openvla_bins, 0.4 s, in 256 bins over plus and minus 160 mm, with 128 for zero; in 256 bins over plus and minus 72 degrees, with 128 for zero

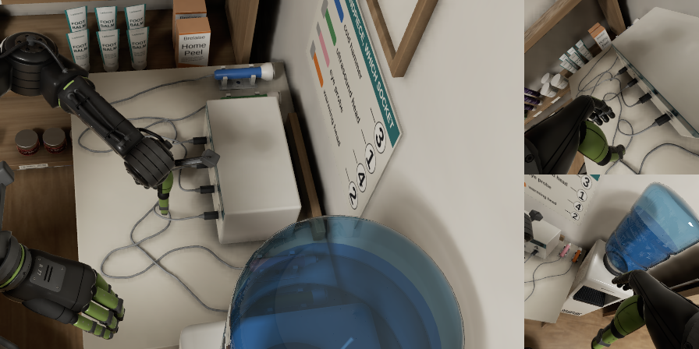R -254 172 960, -12 52 84, 99 14 6, 96, tips 15 -12 123, 21 106 124, 4 106 125, -13 107 122, -28 104 102. L -190 40 1374, -2 70 72, 19 71 -68, 52, tips 15 -13 124, 21 -80 126, 4 -80 125, -12 -81 121, -28 -83 109. Base. Camera 1309, 12 -52 -84

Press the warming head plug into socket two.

128 128 128 128 128 128 255 128 128 128 128 128 128 128 128 128 128 128 128 128 128 128 90 107 131 128 128 129 139 128 128 128 128 128 128 128 128 128 128 128 128 128 128 128 128 128 128
